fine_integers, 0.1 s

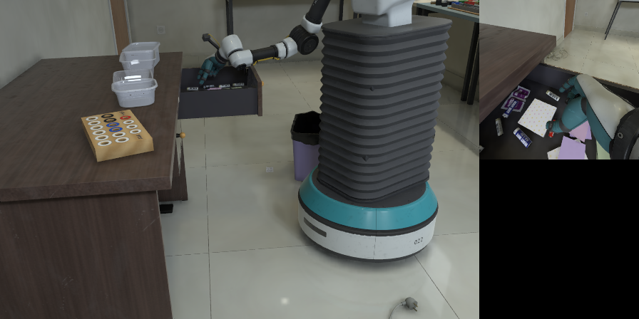R 481 -527 642, 53 -21 -82, -35 -94 1, 50, tips 14 2 124, 15 91 125, 6 44 74, -10 40 66, -21 40 59. Base. Camera 1290 1174 1141, -45 -78 -42, -86 51 -3
48075,-52744,64241,28474,-5054,8931,5038,1445,178,12410,1470,9078,12476,635,4355,7396,-955,3981,6569,-2138,3958,5900,0,0,0

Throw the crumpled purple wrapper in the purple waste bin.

48082,-52719,64204,28477,-5041,8904,5016,1470,117,12426,1466,9082,12473,636,4359,7335,-958,3973,6567,-2122,3960,5908,0,-2,1
